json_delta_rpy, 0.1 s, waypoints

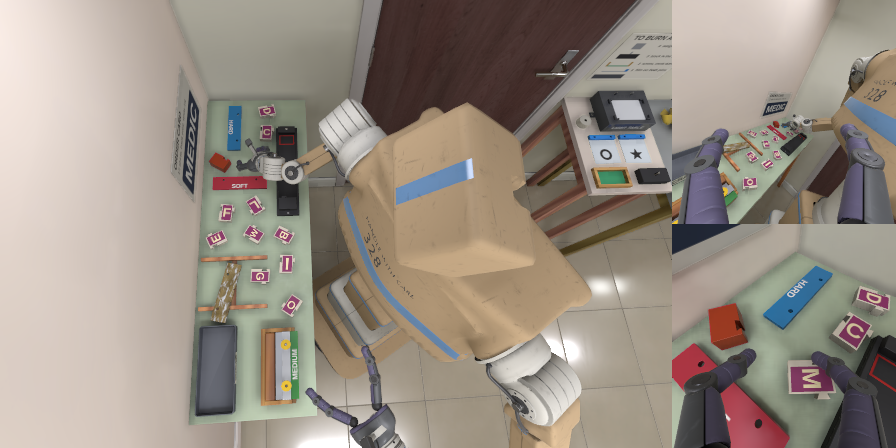R 135 -640 51, 8 -70 -71, -99 -11 0, 64, tips 0 -41 146, 0 40 147. L 280 99 437, 3 -100 -7, -91 -6 42, 126, tips 0 75 146, 0 -74 147. Base. Camera 307 32 1258, -23 -23 -95, -83 55 7

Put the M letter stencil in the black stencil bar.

{"right": {"position": {"x": -33.4, "y": 19.7, "z": 20.8}, "rotation": {"roll": 0.0, "pitch": 0.3, "yaw": 0.0}, "thumb": {"thumb_x": 0.0, "thumb_y": 0.2, "thumb_z": 0.0}, "index": {"index_x": 0.0, "index_y": 0.3, "index_z": -0.2}}, "left": {"position": {"x": -0.5, "y": -0.6, "z": 0.1}, "rotation": {"roll": 0.0, "pitch": -0.1, "yaw": 0.0}}, "base": {"forward": 0.6, "left": 0.3, "turn_left": 0.0}}
